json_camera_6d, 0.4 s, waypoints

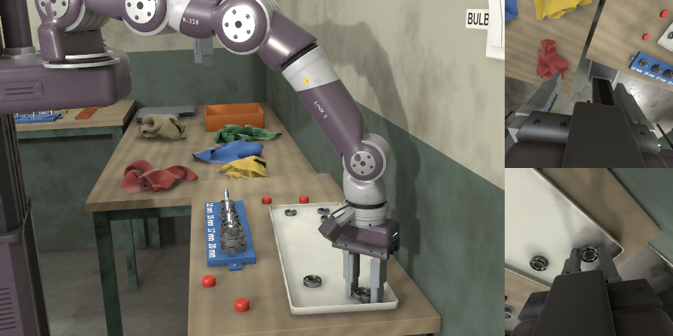R 182 198 922, 4 96 28, 80 14 -58, 34. L -128 -283 1490, 4 96 29, 27 27 -93, 94. Base. Camera 473, -4 -96 -28
{"right": {"position": [0.182, 0.198, 0.922], "rotation": [0.593, -0.246, 0.766, 0.804, 0.136, -0.579], "gripper": 0.034}, "left": {"position": [-0.128, -0.283, 1.490], "rotation": [0.962, -0.114, 0.247, 0.269, 0.265, -0.926], "gripper": 0.094}, "base": [0.000, 0.000, 0.000]}

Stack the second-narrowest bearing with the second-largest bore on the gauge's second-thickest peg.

{"right": {"position": [0.161, 0.166, 0.938], "rotation": [0.593, -0.246, 0.766, 0.804, 0.135, -0.579], "gripper": 0.022}, "left": {"position": [-0.127, -0.283, 1.489], "rotation": [0.962, -0.115, 0.247, 0.269, 0.264, -0.926], "gripper": 0.094}, "base": [0.000, 0.000, 0.000]}
